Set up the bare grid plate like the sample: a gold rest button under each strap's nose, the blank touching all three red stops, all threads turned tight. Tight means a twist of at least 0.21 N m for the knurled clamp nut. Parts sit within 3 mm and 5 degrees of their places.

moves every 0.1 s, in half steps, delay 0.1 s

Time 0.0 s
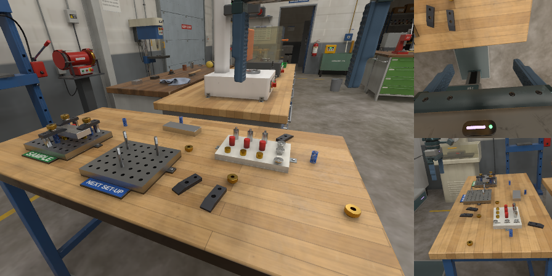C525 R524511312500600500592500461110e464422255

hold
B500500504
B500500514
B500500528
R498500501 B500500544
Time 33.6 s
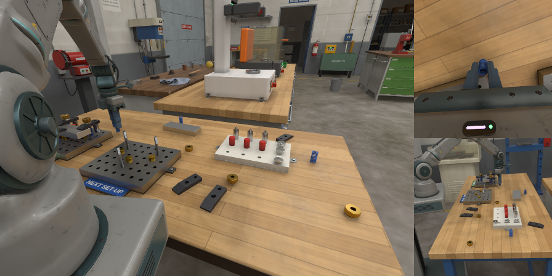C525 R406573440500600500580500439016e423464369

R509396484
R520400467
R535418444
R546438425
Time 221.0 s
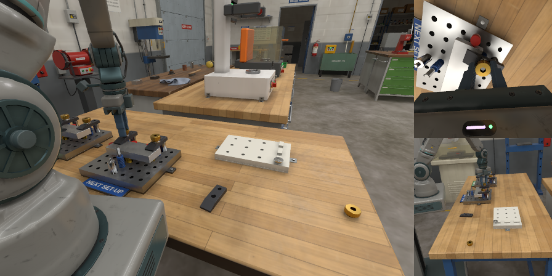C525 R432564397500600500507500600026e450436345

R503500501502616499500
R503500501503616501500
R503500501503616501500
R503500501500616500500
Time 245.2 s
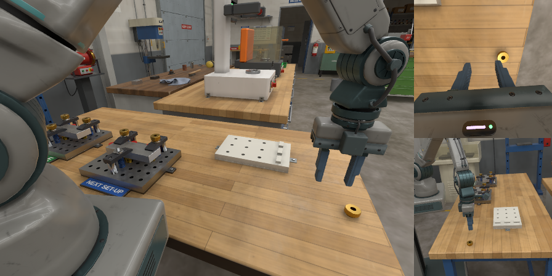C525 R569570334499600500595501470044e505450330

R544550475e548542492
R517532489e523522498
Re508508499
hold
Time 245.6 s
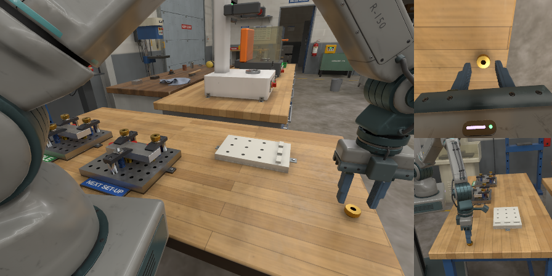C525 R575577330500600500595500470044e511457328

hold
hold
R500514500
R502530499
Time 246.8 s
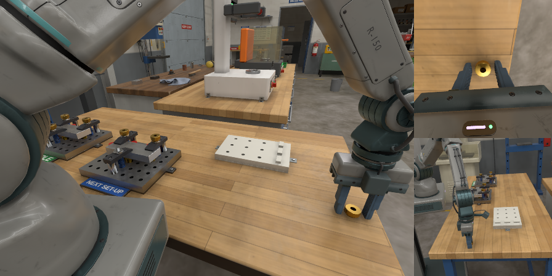C525 R575584330500600500595500470027e514460329

R499500498500500500490
R499500498500500500490
R500500500500500500490
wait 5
R498486501
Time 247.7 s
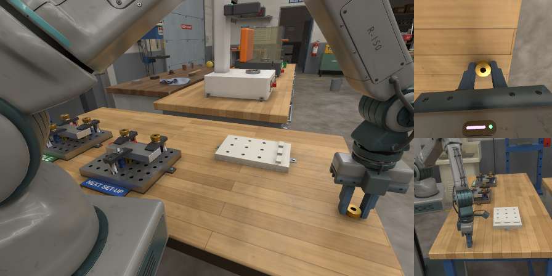C525 R575584330500600500595500470027e514460329

R494470502500498500500
R475450514500486500500
R452438527500472500500
R426438543500448500500
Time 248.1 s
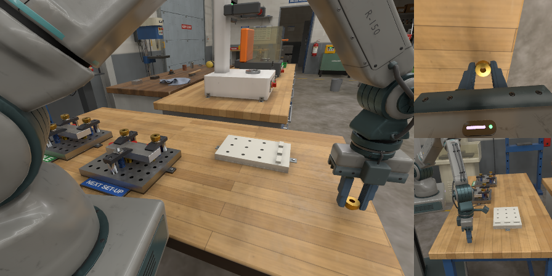C525 R570575333500600500598500479027e509453328

R409446549500428500500
R398456553500414500500
R394462553500406500500e431446487
R389470552498402501500
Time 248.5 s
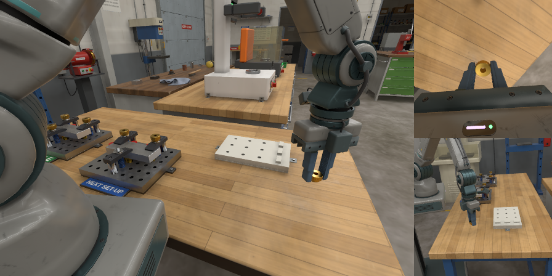C525 R551566343501600500594499534027e495441326

R389474551499402503500
R387478547499404503500
R386478543501404502500
R383482542500402500500
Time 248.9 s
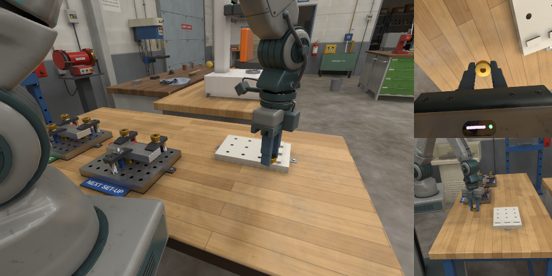C525 R528561352500600500552500585027e483433322

R383482540500402500500
R382486538500404500500
R381486536500404500500
R380488533499404503500
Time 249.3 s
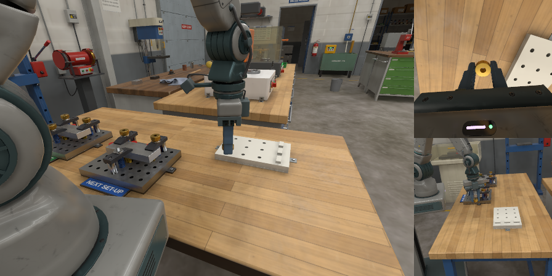C525 R505558359501600500487500599027e472428318

R379488531499402503500
R378492527501402502500
R377494525500404500500
R378494522500404500500
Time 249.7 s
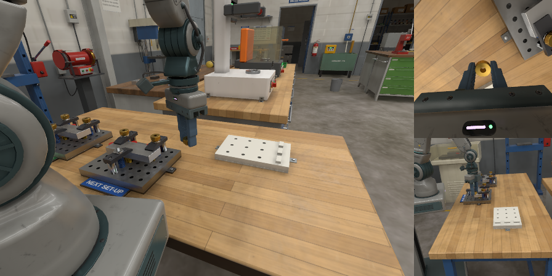C525 R480556365500600500427500569027e464425316

R378496522500404500500
R377498519501402502500
R376502517499404503500
R381506513498410501500e505508526
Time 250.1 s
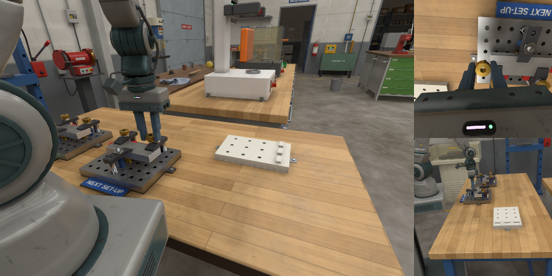C525 R456556368500600500400500508027e459425318

R391510511498418501500e526516535
R418516509501436502500e534520540
R445518506501456502500e528520541
R471514502501478502500
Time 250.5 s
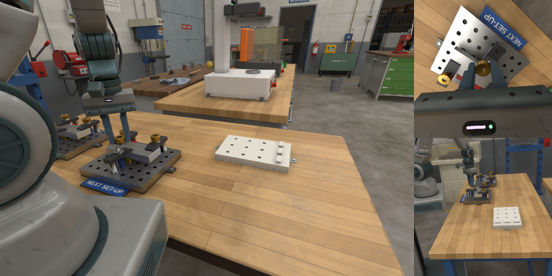C525 R438558370500600500407500462027e463428325

hold
hold
hold
hold
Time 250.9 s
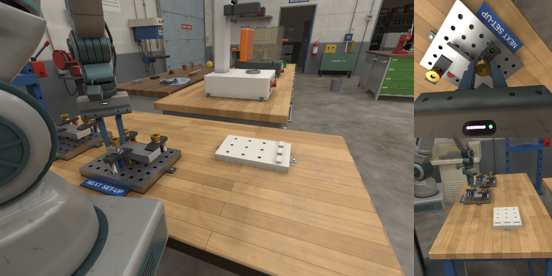C525 R437559370500600500409500459027e464428327

R501506502
R501510502e509508514
R501514502e515510516
R502512499e514510514
R500510500
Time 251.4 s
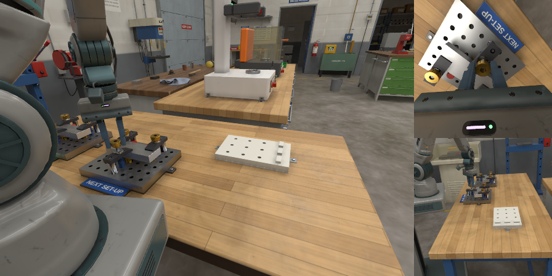C525 R437561370500600500409500459027e466430329

R500508500500506500500
R498506501500544500500
R498502501502586499500
R498502501502612499500
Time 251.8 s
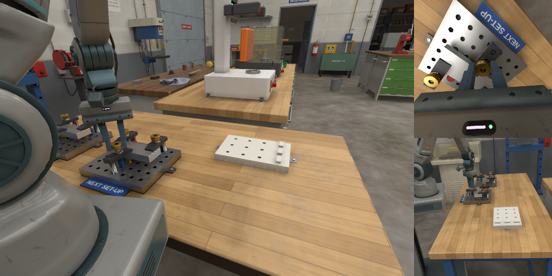C525 R437563370500600500403500477027e464430330

R498502501500616500500
R498502501500616500500
R498502501503618501500
R499502503503618501500
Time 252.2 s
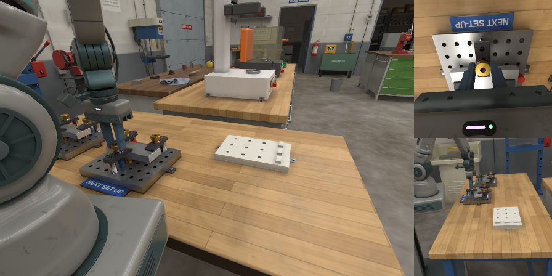C525 R437563370500600500415500553027e457428329

R499502503501618502500
R499502503501616502500
R499502503501618502500
R499502503500618500500
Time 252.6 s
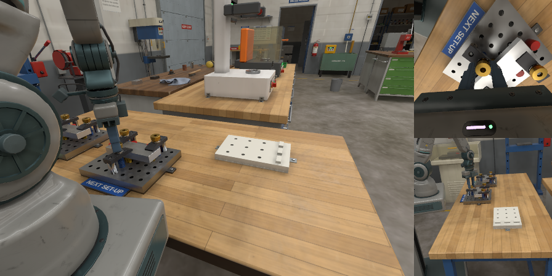C525 R437563370500600500479500598027e452428329

R499502503502618499500
R499502503503616501500
R501502502503618501500
R501502502503618501500
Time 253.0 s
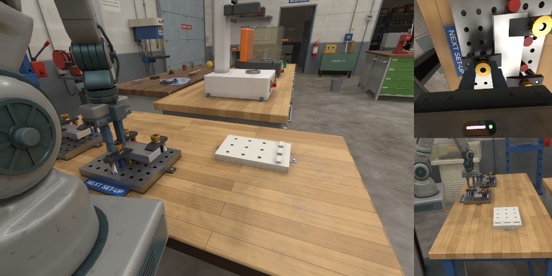C525 R437563370500600500556500583027e446427328

R501502502500618500500
R501502502500616500500
R501502502500616500500
R503502501503618501500
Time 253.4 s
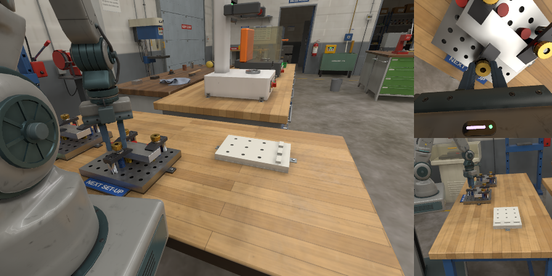C525 R437563370500600500598500518027e442427328

R503502501503618501500
R502502499500618500500
R502500499500618500500
R500500500501618502500
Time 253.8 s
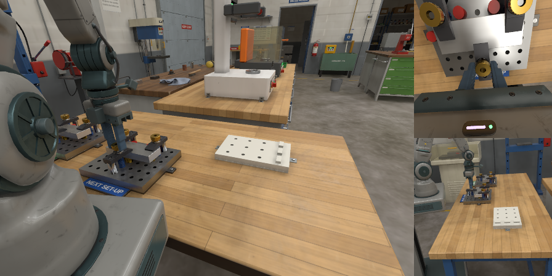C525 R438563370500600500581500441027e437427327

R500500500501616502500
R500500500501616502500
R499502498501616502500
R499502498500616500500
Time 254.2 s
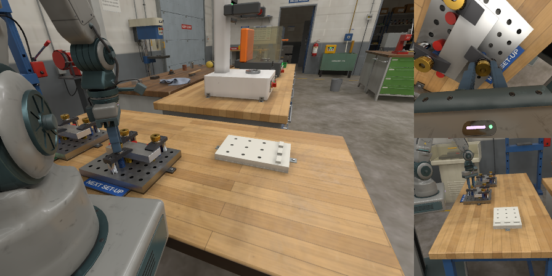C525 R438563370500600500513500401027e432428327

R499502498500616500500
R499502498500616500500
R497502499500616500500
R498502501500616500500e458510497
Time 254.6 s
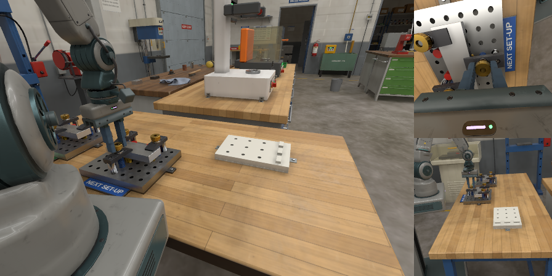C525 R438563370500600500438500421027e426429326

R498502501500616500500
R498502501500616500500e448514498
R498502501500608500500
R498502501500572500500
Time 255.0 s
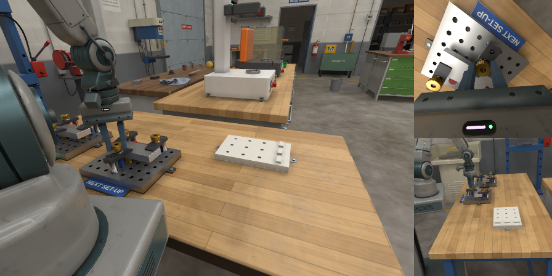C525 R438563370500600500401500490027e417431326

hold
hold
hold
R498502501500498500511
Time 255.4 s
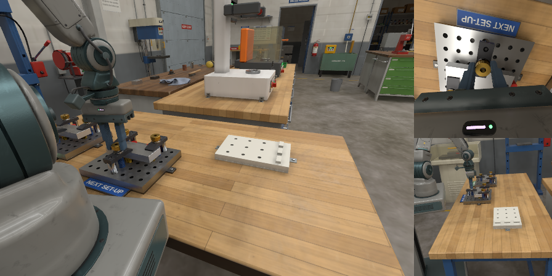C525 R438563370500600500401500512027e415432325

hold
hold
hold
R500498500501476502500
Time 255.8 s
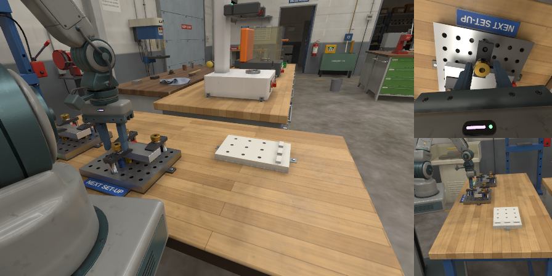C525 R437563370500600500401500512038e415432326

R500498500500434500500
R502498499500400500500
R502500499500386500500
R502500499500384500500
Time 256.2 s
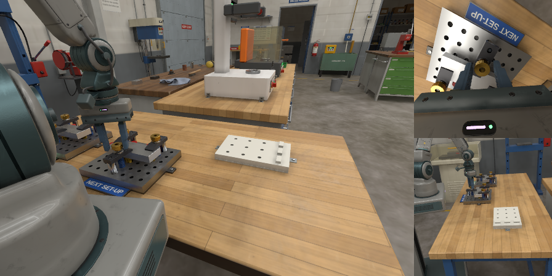C525 R437563370500600500406500465038e421430326

R503500501502384499500
R500498500500384500500
R500500500500384500500
R500500500500384500500
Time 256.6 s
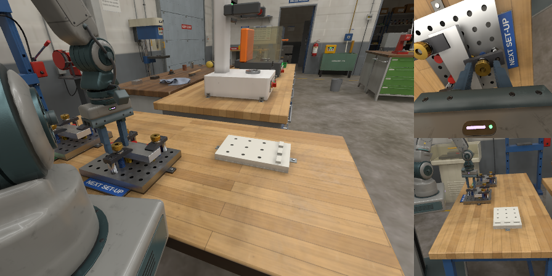C525 R437563370500600500461500408038e428428326

R502500499500384500500
R503500501500384500500
R501500502500384500500
R499500503500384500500
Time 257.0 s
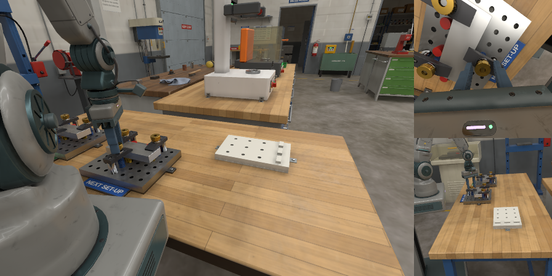C525 R438563370500600500539500408038e434428327

R500498500500384500500
R500500500499384498500
R500500500499384498500
R500500500500384500500
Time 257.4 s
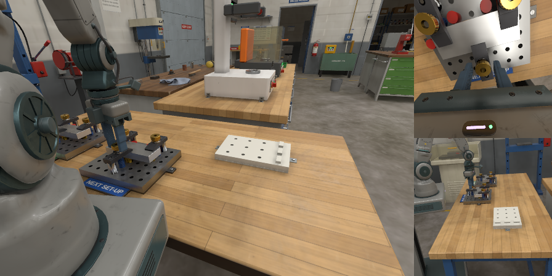C525 R438563370500600500593500464038e439427327

R500500500500384500500
R500500500500384500500
R498500501499384498500
R500500500499386498500
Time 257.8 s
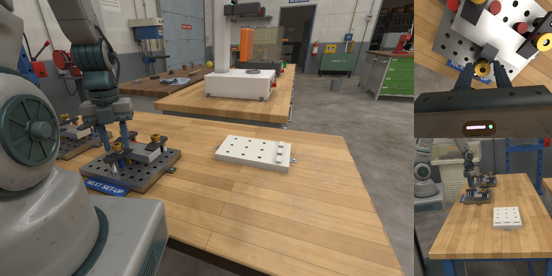C525 R437563370500600500590500543038e444427328

R500500500500386500500
R500500500500384500500
R500500500500384500500
R499500498499384498500
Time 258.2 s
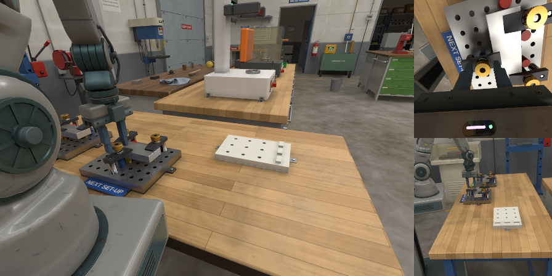C525 R437563370500600500532500595038e449427328

R499500498499384498500
R500500500500384500500
R500500500500384500500
R500500500500384500500
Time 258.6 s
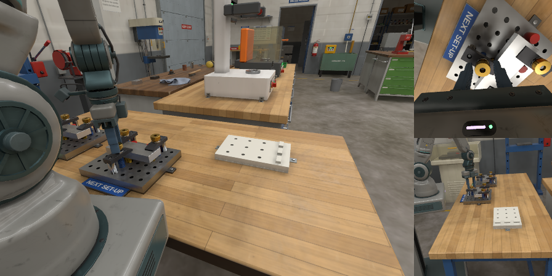C525 R437563370500600500455500589038e454428329

R499500498500384500500
R500500500500386500500
R502500499499384498500
R502500499499384498500
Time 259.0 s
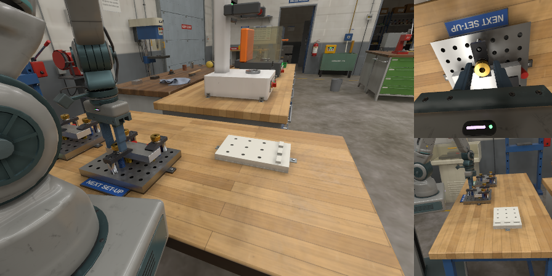C525 R437563370500600500404500529038e460429330

R502500499500384500500
R502500499500408500500
R500500500500452500500
hold
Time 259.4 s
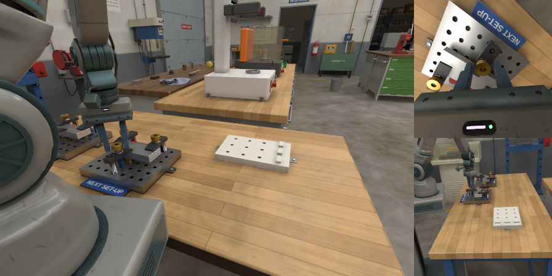C525 R437563370500600500408500461038e466431331

hold
R502500499500500500462
hold
R500500500
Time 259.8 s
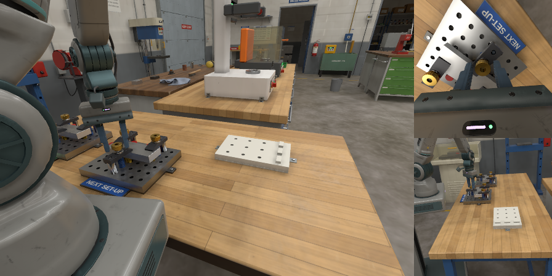C525 R437563370500600500409500459027e467431331

hold
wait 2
R500500500500546500500
R500500500500590500500
R498500501500614500500
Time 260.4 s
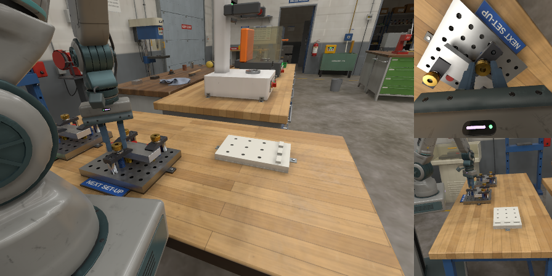C525 R437563370500600500403500477027e464430330

R498500501501616502500
R498500501501616502500
R498500501501616502500
R498500501501616502500
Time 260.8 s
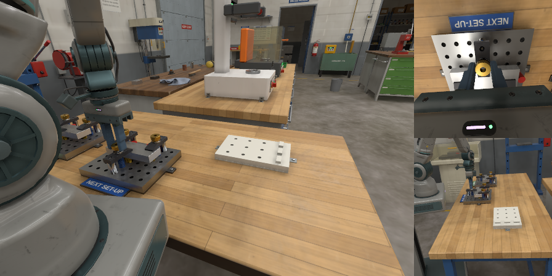C525 R437563370500600500415500553027e457429330

R498500501501616502500
R498500501503616501500
R499500503503616501500
R499500503503616501500
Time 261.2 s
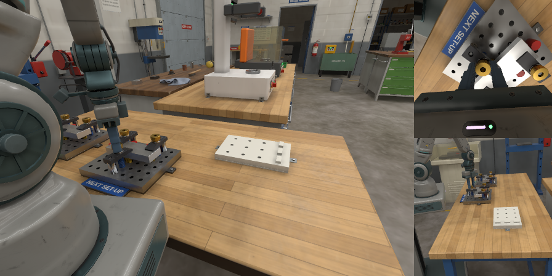C525 R437563370500600500480500598027e451428329

R499500503503616501500
R499500503503616501500
R499500503503616501500
R499500503503616501500
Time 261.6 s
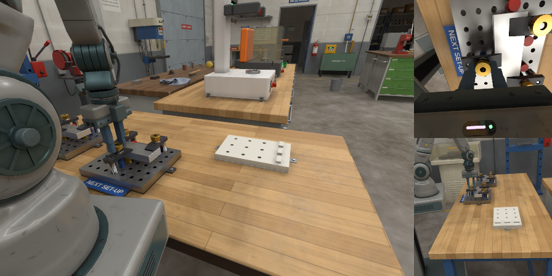C525 R437563370500600500556500583027e446427328

R501500502502616499500
R501500502500616500500
R501500502500616500500
R501500502500616500500
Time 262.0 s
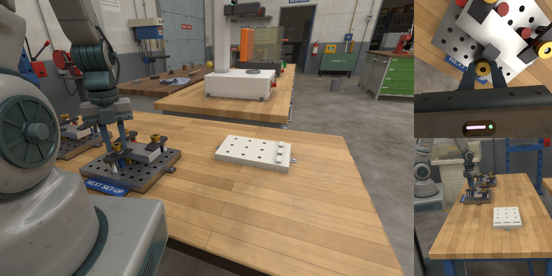C525 R437563370500600500599500517027e442427328

R501500502500616500500
R501500502502616499500
R501500502502616499500
R500500500500616500500
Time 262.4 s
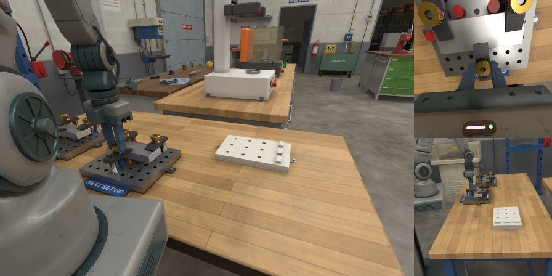C525 R437563370500600500581500441027e437427327

R500500500501616502500
R500500500501616502500
R500500500500616500500
R500500500500616500500
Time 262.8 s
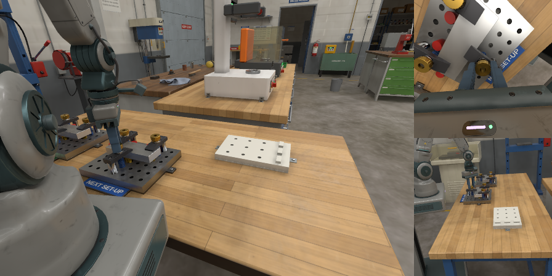C525 R437563370500600500514500401027e432428327

R500500500500616500500
R500500500500616500500e463506497
R500500500500616500500
R500500500500616500500
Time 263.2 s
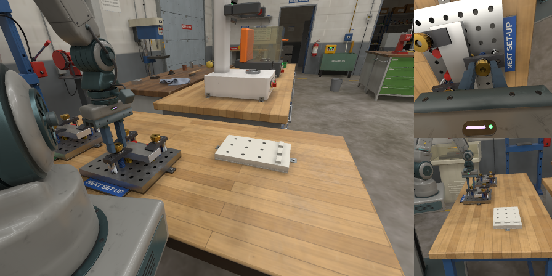C525 R438563370500600500438500422027e425429326

R498500501500616500500
R498500501500616500500
R498500501500608500500
R498500501500570500500
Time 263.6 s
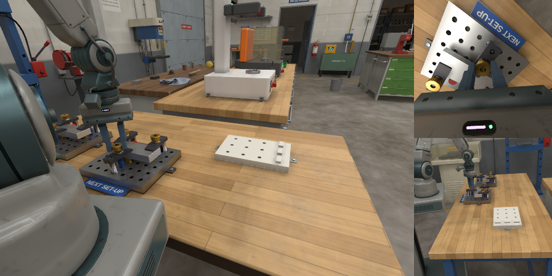C525 R438563370500600500400500490027e417431326

R498500501500530500500
hold
hold
R498500501501498502511
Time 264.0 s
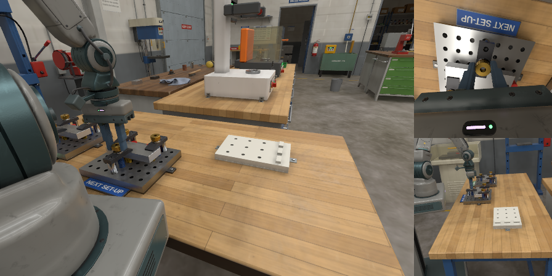C525 R438563370500600500401500513027e416432326

hold
R499500498500490500500
R501500497499454498500
R502500499500414500500
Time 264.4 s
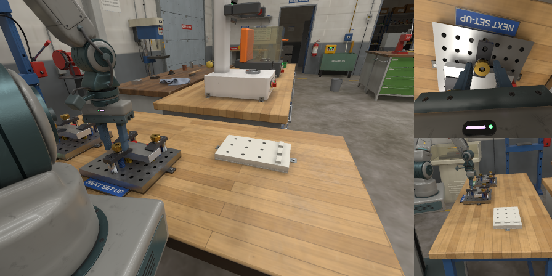C525 R437563370500600500400500508038e417431326

R503500501500390500500
R502500499500384500500
R500500500502384499500
R500500500500384500500
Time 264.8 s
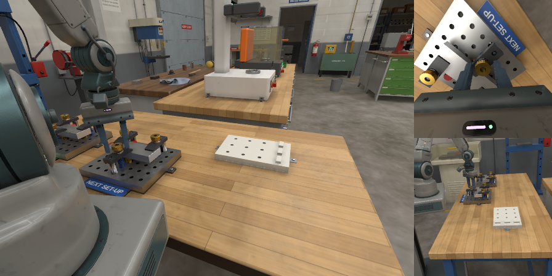C525 R437564370500600500421500438038e425429326

R502498499500384500500
R500498500500384500500
R500500500500384500500
R502500499500384500500
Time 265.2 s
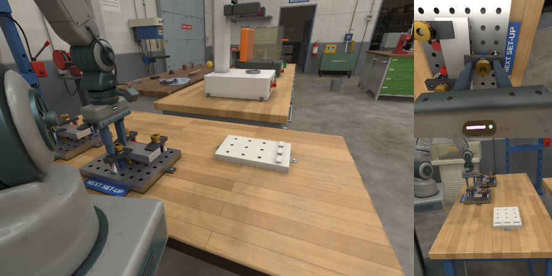C525 R437563370500600500490500401038e431428327

R501500502500384500500
R500500500500384500500
R500500500499384498500
R500500500499384498500
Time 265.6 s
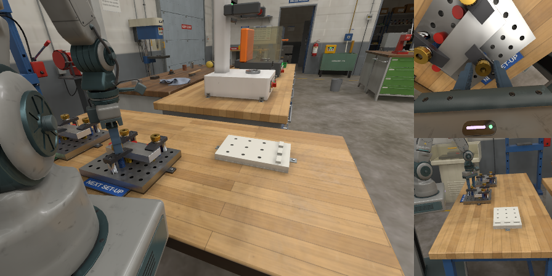C525 R437564370500600500565500424038e436428327

R500500500500384500500
R501500502500386500500
R501500502500386500500
R500500500500384500500
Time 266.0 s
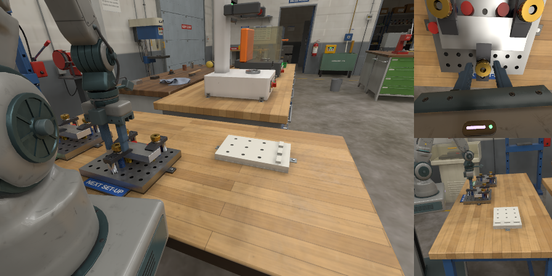C525 R437563370500600500600500493038e441427328

R500500500500384500500
R500500500499384498500
R498500501499384498500
R497500499499384498500
